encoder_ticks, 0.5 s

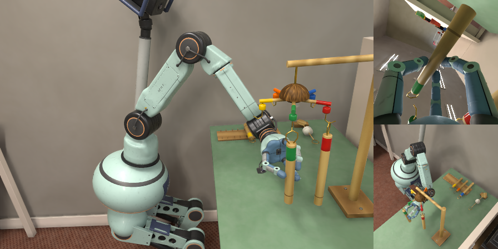R joints 22 21 112 -108 67 63, 436 -415 211, 10 -99 -8, 99 10 7, 26, tips 0 -24 146, 17 10 145, -16 10 145. Torso joints 79. Base. Camera 213 -1007 641, -6 91 -42, 100 2 -9
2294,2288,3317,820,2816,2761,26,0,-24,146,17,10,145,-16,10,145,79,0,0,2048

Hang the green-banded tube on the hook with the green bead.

2296,2297,3310,807,2825,2766,11,0,-15,143,18,5,144,-16,5,144,79,0,0,2048
